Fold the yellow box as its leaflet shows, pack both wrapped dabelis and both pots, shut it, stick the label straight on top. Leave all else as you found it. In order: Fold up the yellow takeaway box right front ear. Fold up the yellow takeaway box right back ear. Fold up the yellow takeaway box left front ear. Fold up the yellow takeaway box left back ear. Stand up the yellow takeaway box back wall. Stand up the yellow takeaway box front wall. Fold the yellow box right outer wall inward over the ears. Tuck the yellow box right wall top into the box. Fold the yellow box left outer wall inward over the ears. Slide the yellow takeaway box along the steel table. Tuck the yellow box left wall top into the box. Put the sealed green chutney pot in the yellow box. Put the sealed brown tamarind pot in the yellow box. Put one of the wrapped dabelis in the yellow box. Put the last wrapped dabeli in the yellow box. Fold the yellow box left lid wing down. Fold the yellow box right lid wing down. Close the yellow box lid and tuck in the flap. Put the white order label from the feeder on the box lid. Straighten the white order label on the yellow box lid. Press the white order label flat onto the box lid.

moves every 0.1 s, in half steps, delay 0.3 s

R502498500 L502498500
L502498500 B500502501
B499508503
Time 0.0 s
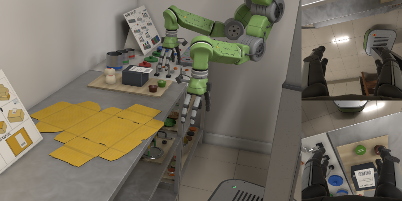C523 R528648720500600500450500413126t518426647i518574647m482574647r482426647e604598712 L547650573500600500550500587126t518574647i518426647m482426647r482574647e604598624

B499516505
B498525508
B497533511
B496540513
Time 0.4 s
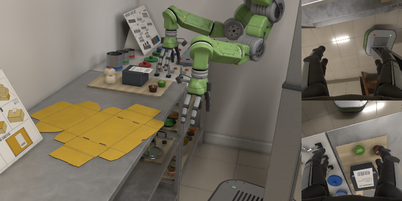C523 R528648718500600500450500413126t518426647i518574647m482574647r482426647e603598711 L547650572500600500550500587126t518574647i518426647m482426647r482574647e604598623

B496546515
B495552517
B494556518
B494559519
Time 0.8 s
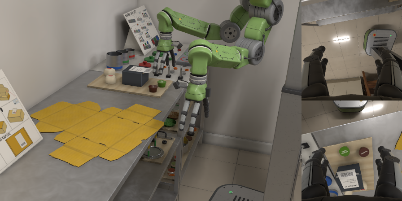C523 R519648701500600500453500412126t518426647i518574647m482574647r482426647e597598698 L543650555500600500547500588126t518574647i518426647m482426647r482574647e599598610

B494561520
B494563521
B494562521
B494561520
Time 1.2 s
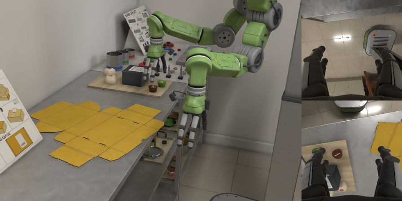C523 R508648673500600500458500409126t518426647i518574647m482574647r482426647e585598675 L539650528500600500542500591126t518574647i518426647m482426647r482574647e592598587

B494559519
B495556518
B495551517
B496545515
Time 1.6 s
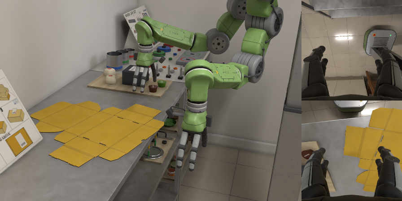C523 R496648640500600500463500407126t518426647i518574647m482574647r482426647e574598648 L536650498500600500536500593126t518574647i518426647m482426647r482574647e586598560

B496539513
B497532511
B498524508
B499515505
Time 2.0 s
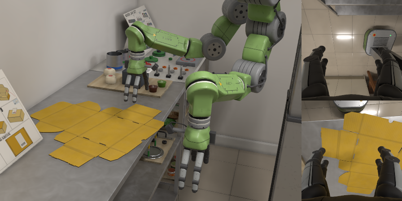C523 R489648614500600500468500405126t518426647i518574647m482574647r482426647e565598624 L535650475500600500532500595126t518574647i518426647m482426647r482574647e582598538

B499507502
hold
hold
hold
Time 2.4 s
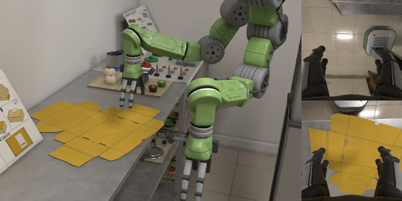C523 R486648603500600500470500405126t518426647i518574647m482574647r482426647e561598613 L535650464500600500530500595126t518574647i518426647m482426647r482574647e580598527

hold
hold
hold
hold
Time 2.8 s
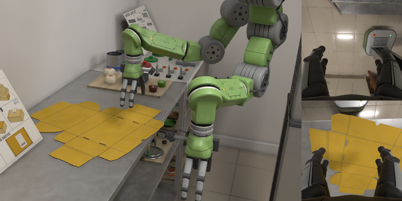C523 R486648604500600500470500405126t518426647i518574647m482574647r482426647e562598612 L536650465500600500530500595126t518574647i518426647m482426647r482574647e580598526

hold
hold
hold
hold
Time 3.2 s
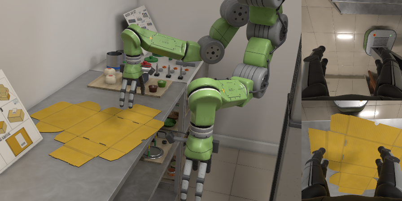C523 R486648603500600500470500405126t518426647i518574647m482574647r482426647e561598612 L535650464500600500530500595126t518574647i518426647m482426647r482574647e580598526

R499498506502498502500
R493500515508494503500
R487500530515490507500
R478498545522486512500
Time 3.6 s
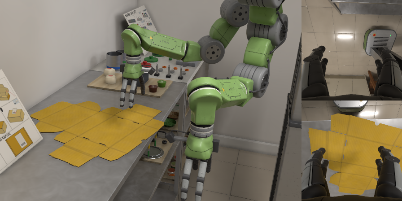C523 R486648604500600500470500405126t518426647i518574647m482574647r482426647e561598612 L535650465500600500530500595126t518574647i518426647m482426647r482574647e580598526

R471496560528482513500
R465490573536476514500
R457480584544472516500
R450468591552466517500
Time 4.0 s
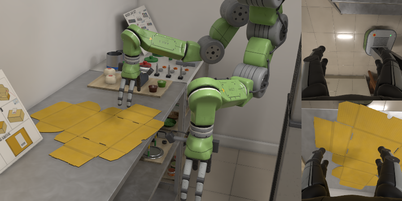C523 R481648611494599512478510403126t518426647i518574647m482574647r482426647e561598612 L535650464500600500530500595126t518574647i518426647m482426647r482574647e580598526

R445454596558462516500
R441438595567458514500
R435420592573454511500
R433404582580450508500
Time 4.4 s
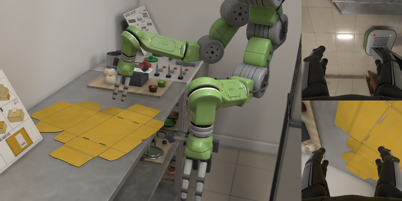C523 R471643629478589539496539408126t518426647i518574647m482574647r482426647e561598613 L535650465500600500530500595126t518574647i518426647m482426647r482574647e580598526

R431388567589448503500
R431376545596446499500
R431366520601446493500
R434368493606448488500
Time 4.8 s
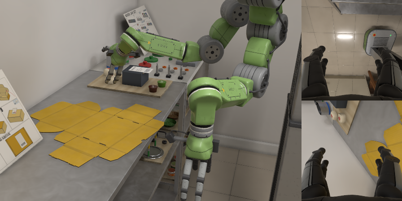C523 R456625648454559567518580442126t518426647i518574647m482574647r482426647e561598613 L535650464500600500530500595126t518574647i518426647m482426647r482574647e580598526

R437374465611448483500
R440386435615450480500e508494503
R445404411618452478500e506494503
R450432390618452474500e506492503
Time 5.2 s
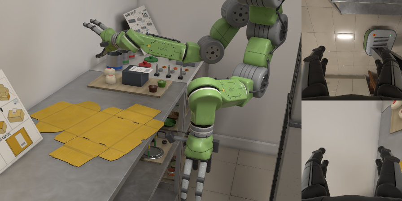C523 R441597650430511570532593518126t518426647i518574647m482574647r482426647e561598613 L535650464500600500530500595126t518574647i518426647m482426647r482574647e580598526

R460464379621454472500e507496505
R473486377619458472500e507492505
R483514387615460471500e507490507
R493530403610462475500e506484509
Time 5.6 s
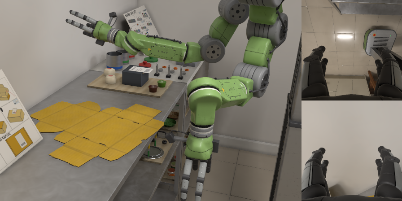C523 R429579630409479537526540588126t518426647i518574647m482574647r482426647e562597614 L535650464500600500530500595126t518574647i518426647m482426647r482574647e580598526

R503540425604464476500e506478511
R513544449596468474500e508474514
R518546477594472474500e509468516
R524538500585476478500e509460518
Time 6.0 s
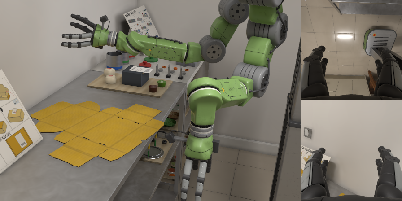C523 R425583607402483494501461592126t518426647i518574647m482574647r482426647e563598615 L535650464500600500530500595126t518574647i518426647m482426647r482574647e580598526

R528524515572478484500e509452518
R530518528566480485500e509446518
R530512538557482488500e511438516
R531506542549486488500e516434515
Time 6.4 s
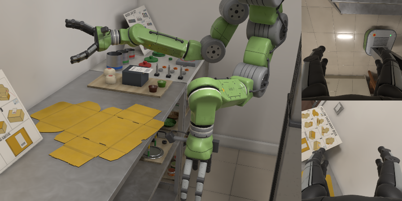C523 R428592602404509473478416550126t518426647i518574647m482574647r482426647e564598618 L535650464500600500530500595126t518574647i518426647m482426647r482574647e580598526

R532504540543488489500e518430513
R528502537536490492500e521426510
R525500533530492493500e523422508
R521500528521494496500e524420504
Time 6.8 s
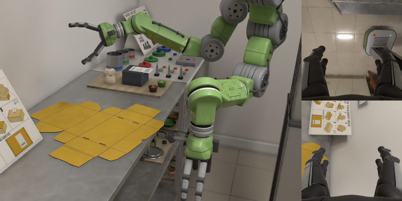C523 R433595609409529469467406511126t518426647i518574647m482574647r482426647e564598621 L535650465500600500530500595126t518574647i518426647m482426647r482574647e580598526

R517500521515496497500e526420503
R512500512511498498500e527420499
R507498505e527420497
Re527420495
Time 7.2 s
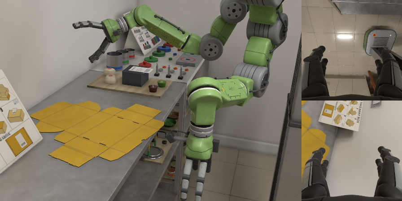C523 R438595616413539471462408490126t518426647i518574647m482574647r482426647e564598624 L535650465500600500530500595126t518574647i518426647m482426647r482574647e580598526

Re527420495
Re529420495
R504494501 L502494500
hold
Rt500502500i500499500m500499500r500502500 Lt500498500i500502500m500502500r500498500
